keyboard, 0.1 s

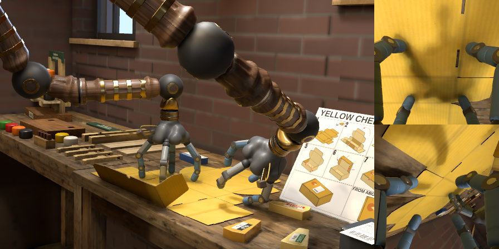R 160 390 1441, -47 67 58, -42 -74 52, 100, tips 0 -60 179, 60 0 179, 0 60 179, -60 0 179. L -44 432 1635, 1 100 0, -99 1 11, 146, tips 0 82 179, 86 2 178, 0 -83 179, -83 0 179. Base. Camera 452, 1 16 99, 100 -4 0

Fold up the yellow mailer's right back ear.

R> a3 f1 w4 x1 L> index -1 -1 0
